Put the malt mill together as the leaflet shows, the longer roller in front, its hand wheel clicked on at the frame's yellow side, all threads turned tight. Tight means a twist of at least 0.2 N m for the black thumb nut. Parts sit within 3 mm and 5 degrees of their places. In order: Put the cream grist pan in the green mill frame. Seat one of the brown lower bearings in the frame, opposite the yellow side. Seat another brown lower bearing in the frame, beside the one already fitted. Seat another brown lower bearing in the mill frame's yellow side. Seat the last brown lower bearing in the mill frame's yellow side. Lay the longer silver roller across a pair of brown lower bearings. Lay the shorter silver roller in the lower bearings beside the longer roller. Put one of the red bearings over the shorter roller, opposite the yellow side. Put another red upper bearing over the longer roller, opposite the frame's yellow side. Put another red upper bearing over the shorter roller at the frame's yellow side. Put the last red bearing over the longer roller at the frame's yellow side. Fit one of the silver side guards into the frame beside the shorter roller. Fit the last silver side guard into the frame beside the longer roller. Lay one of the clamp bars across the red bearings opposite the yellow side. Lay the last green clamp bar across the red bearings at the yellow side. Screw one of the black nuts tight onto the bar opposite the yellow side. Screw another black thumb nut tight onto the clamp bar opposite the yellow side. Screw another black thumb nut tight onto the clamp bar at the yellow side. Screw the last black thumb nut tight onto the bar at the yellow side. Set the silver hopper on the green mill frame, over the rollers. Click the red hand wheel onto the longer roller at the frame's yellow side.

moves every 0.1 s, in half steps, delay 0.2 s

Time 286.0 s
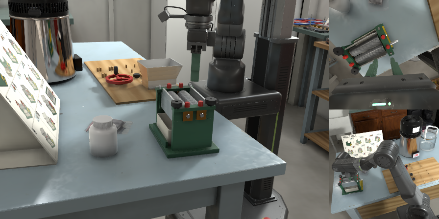C521 R520569487500600499508501600036e554471565

R473506607501476502500
R473506607501474502500
R473506607500474500500
R471506608502474499500
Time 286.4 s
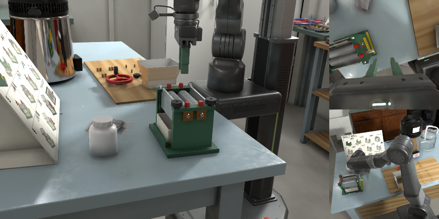C521 R514570510500600499490501600036e554465580

R471504608503474501500
R473506607501474502500
R473506607500474500500
R471506608502474499500
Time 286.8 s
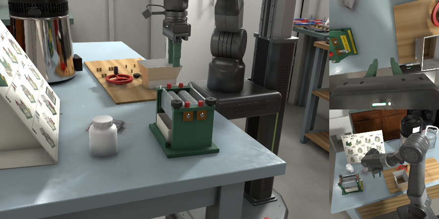C521 R508572534500600499470501596036e556462594

R470506606503474501500
R472506605501474502500
R472506605501474502500
R470506606503476501500
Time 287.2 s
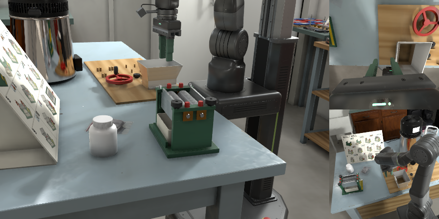C521 R502573557500600499452501588036e560461604

R470508606503476501500
R470510606503478501500
R470512606503478501500
R472526601503478501500
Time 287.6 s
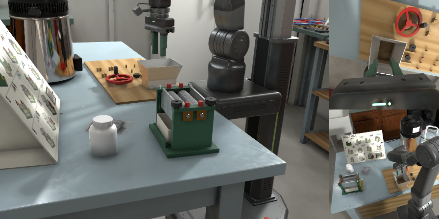C521 R496575580500600499436501577036e564461609

R474542593503480501500
R480560566503484501500
R488570539502488499500
R494558517
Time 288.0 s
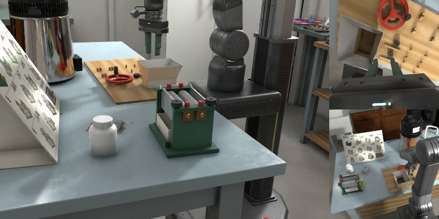C521 R491581601500600499425501566036e559461608

R496538505501498502500
R500518500
R502506499
hold
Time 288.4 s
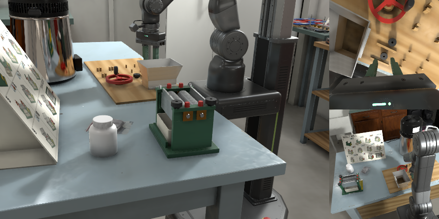C521 R489593607501600499421501561036e546462605

hold
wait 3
R501500497
hold
hold
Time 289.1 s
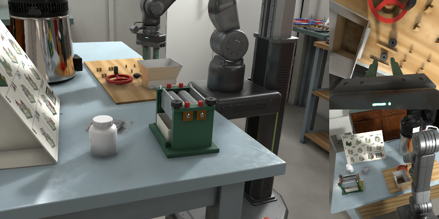C521 R489594607500600500421500561036e546462605

hold
R500516500
R498530501500502500500
R498534501
R501530502
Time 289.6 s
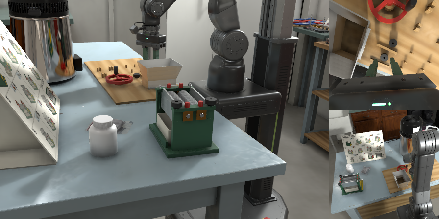C521 R489595606500600500421500561036e544463604

R503518501
R502506499500500500464
hold
hold
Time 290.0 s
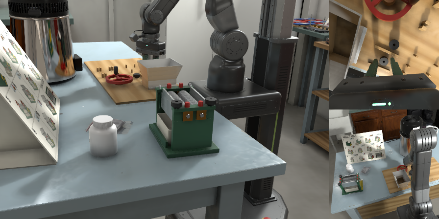C521 R489602607501600500422501562036e537464602

hold
hold
hold
R500496500
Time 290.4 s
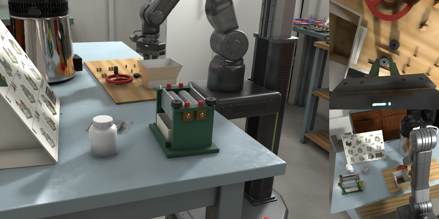C521 R489602606501600500422501562025e537464602

R500484500
R500466500
R503442501
R502422499500498500500
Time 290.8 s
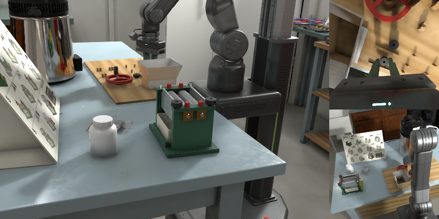C521 R489599606500600500422501562025e539464603

R502408492500488500500
R503404480502472499500
R503418452502456499500
R505440424500444500500
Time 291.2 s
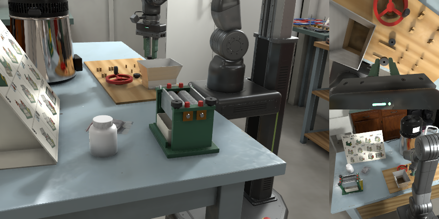C521 R489582605500600500418500557025e555461607

R508464404500436500500
R508480397499432498500
R509490394499428498500
R509496394497426499500
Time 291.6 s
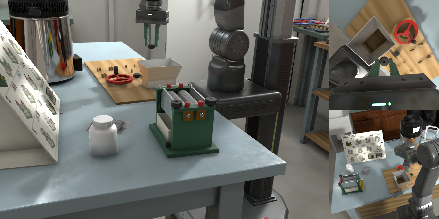C521 R490570588500600501402499517025e565461610

R507498395497426499500
R507498398499424498500
R508498399499424498500
R509498401497426499500
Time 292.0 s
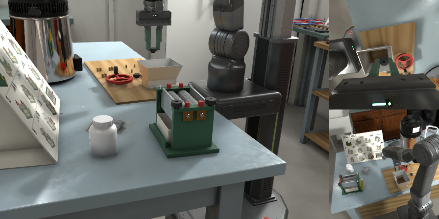C521 R492568566500600501407500464025e560461606

R509498401497426499500
R509498401500424500500
R509498401500424500500
R509496401497426499500
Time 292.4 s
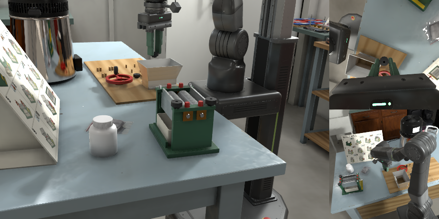C521 R494567545500600501441501420025e555462598

R509496401497426499500
R509498398500426500500
R508498397500426500500
R508496397499428498500
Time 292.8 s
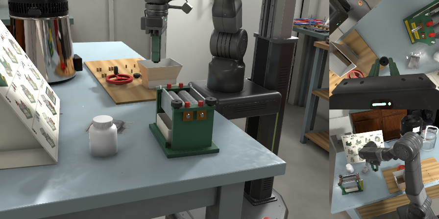C521 R495567523500600501493501400025e550464586

R508496397497432499500
R509498398497436499500
R510502407498444501500
R507508423498456501500
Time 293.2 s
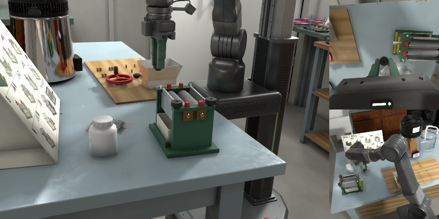C521 R497566500500600501545501411025e546469571

R505514451499472498500
R502518476499484498500
R501512493
hold
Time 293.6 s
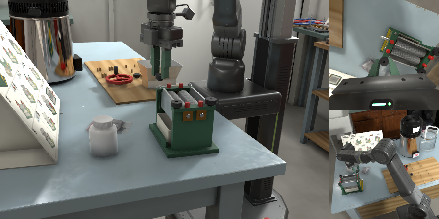C521 R498569485500600501568500427025e544475559

hold
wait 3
R502496503
R500496504
hold
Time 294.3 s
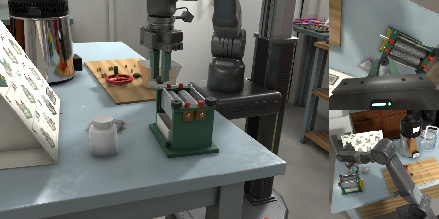C521 R498570485500600500570500428025e544476557

hold
R502498503
hold
R501500502
R500506500
R500508500
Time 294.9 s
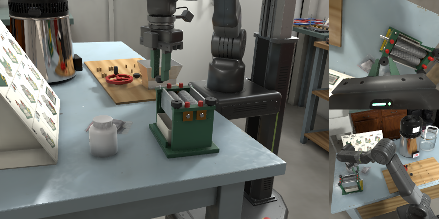C521 R498570485500600500569500428025e544476558

R502506503
R502502503498500501500
R501500502
hold
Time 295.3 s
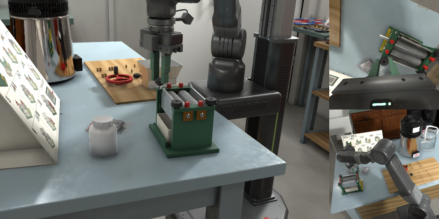C521 R498571485500600500569500428025e544476557

R504500503
hold
R499498503
hold
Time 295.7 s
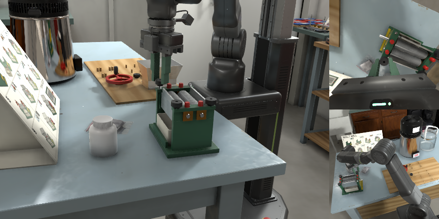C521 R499572485500600500569500428025e544476557

R501500502
hold
R501498506
R501500506
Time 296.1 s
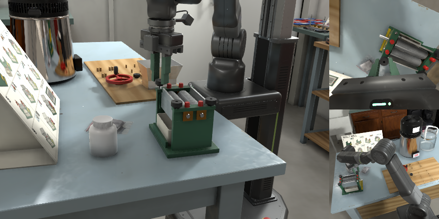C521 R499572485500600500569500428025e544476557

R501504502
R500506500
R501506502
hold
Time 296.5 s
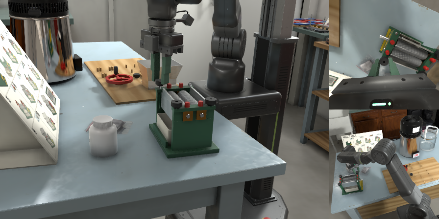C521 R499572485500600499569500428025e544476557

hold
R501500502500548500500
R501500502500596500500
R501500502500614500500
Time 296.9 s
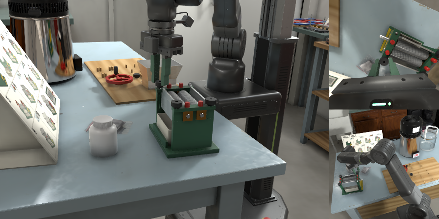C521 R498573485500600500566500425025e544476557

R501500502500616500500
R502500503498614501500
R502500503498614501500
R502500503500614500500
